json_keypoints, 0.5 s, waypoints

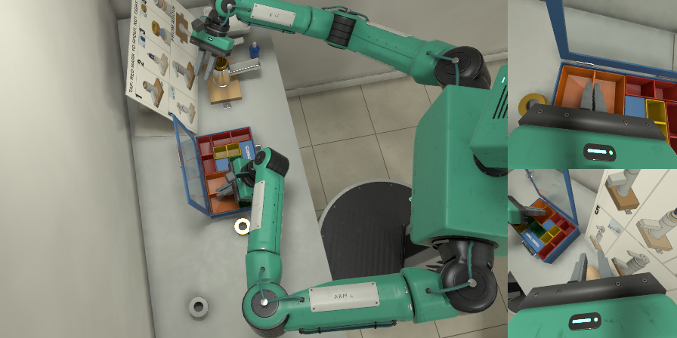R 733 -267 151, 22 67 -71, 95 -32 0, 21. L 630 43 40, 63 24 -74, 36 -93 0, 2. Base. Camera 483 397 1296, 5 -33 -94, -99 -15 0
{"right": {"points": [706.5, -347.0, 235.9, 714.0, -260.4, 150.7, 752.7, -273.6, 150.5]}, "left": {"points": [554.5, 14.5, 128.3, 634.3, 33.0, 40.0, 626.4, 53.7, 40.0]}, "base": [0.0, 0.0, 0.000]}

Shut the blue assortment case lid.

{"right": {"points": [706.6, -346.8, 235.9, 714.1, -260.3, 150.6, 752.8, -273.5, 150.4]}, "left": {"points": [592.3, 10.0, 332.4, 658.6, 14.2, 230.4, 643.8, 52.6, 230.6]}}
